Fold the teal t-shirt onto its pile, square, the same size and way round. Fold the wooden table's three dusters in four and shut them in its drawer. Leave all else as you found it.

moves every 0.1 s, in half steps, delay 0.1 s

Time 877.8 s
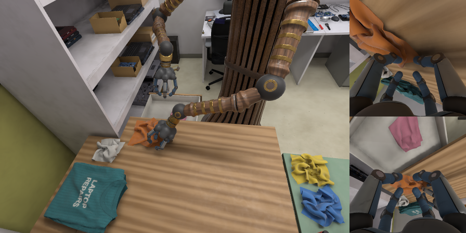C548 R464684470485595473503473404046t500467679i532500679m500532679r468500678e462608592 L449717398442581491579559514049t500534678i535500679m500465679r466500678e585621392

L550504482500492500500
L548504481498492500500
L548504481498494500500
L547504483500494500500
L547504483500494500500
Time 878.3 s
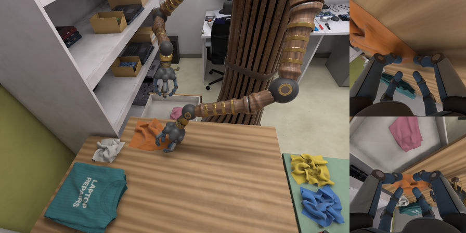C548 R464684470485595473503473404046t500467679i532500679m500532679r468500678e462608592 L461717393442580487578559518049t500534679i535500679m500465679r466500678e599625392

L545504485500494500500t500509503
L541504486500494500500
L536504488
L536504490500496498500
L528504492
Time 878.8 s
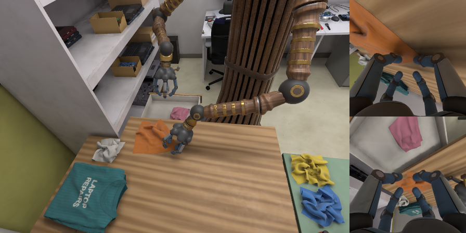C548 R464684470485595473503473404046t500467679i532500679m500532679r468500678e462608592 L472717389443580485577559522049t500534679i535500679m500465679r466500678e611628392

L515504496500498500500
hold
hold
L504504499
L517504497498498500500t500510503
L529502495498496500500
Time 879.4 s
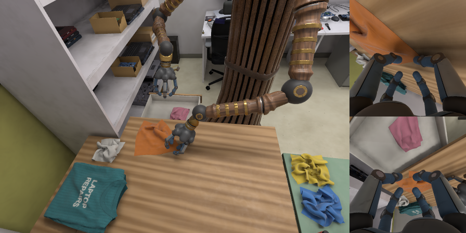C548 R464684470485595473503473404046t500467679i532500679m500532679r468500678e462608592 L474717388443581484577559523049t500534679i535500679m500465679r466500678e614629393

R504498501 L537502494500496500500
L542502491500496500500
L546504489500494500500
L550504490500494500500t500508503
L552502490500494500500
